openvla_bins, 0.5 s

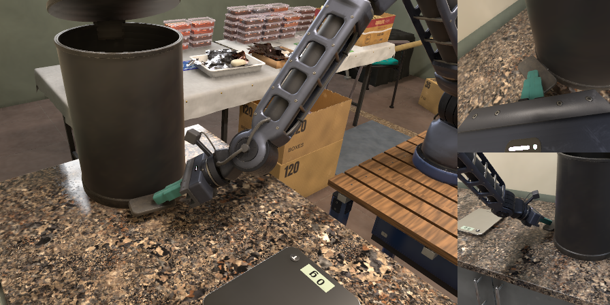R -144 94 774, -86 42 29, 4 -52 85, 0. Camera 537, 4 -85 -52

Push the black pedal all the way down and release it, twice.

127 135 132 128 128 128 0
